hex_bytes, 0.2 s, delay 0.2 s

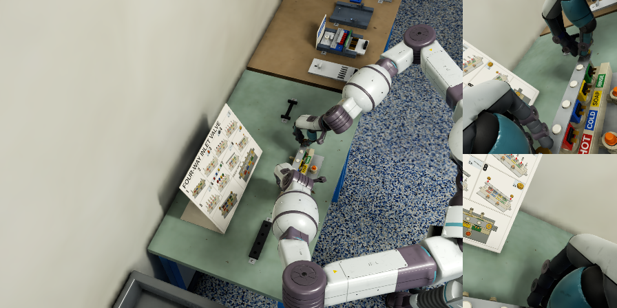R 183 1661 1229, -3 100 4, -72 -5 69, 7, tips 33 44 151, 34 67 152, 11 78 155. L 95 1667 1012, -2 100 4, 38 5 -93, 10, tips 30 -41 152, 35 -73 155, 7 -68 153. Base. Camera 1772, -6 82 58, 100 7 0

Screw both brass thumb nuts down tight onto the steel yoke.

7E4802794800800800A877EA7FF8097FB8248097F98137FD800800800800800800FFF800800800800800800800800800800800800
